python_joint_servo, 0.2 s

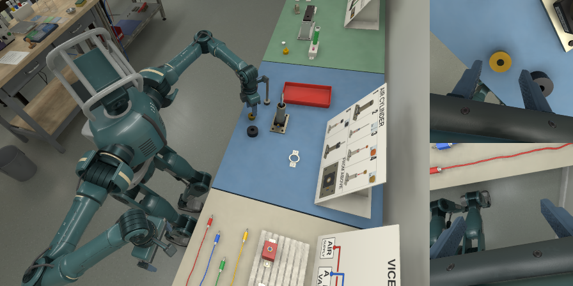R joints 155 87 -129 125 -73 109 -140, 304 -372 1045, 0 0 -100, 0 -100 0, 110. L joints 105 69 -107 109 -87 84 75, 429 342 925, 3 0 -100, 60 -80 2, 56. Torso joints 354. Base. Camera 630 -493 1844, -28 53 -80, 95 29 -14
right.servo_j([2.697, 1.525, -2.258, 2.185, -1.273, 1.900, -2.449])
right.gripper.move(0.110)
left.servo_j([1.825, 1.208, -1.866, 1.894, -1.524, 1.462, 1.310])
left.gripper.move(0.056)
torso.move(0.354)
base.move(0.000, 0.000, 0.000)

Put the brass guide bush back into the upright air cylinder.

left.servo_j([1.812, 1.193, -1.870, 1.870, -1.507, 1.470, 1.315])
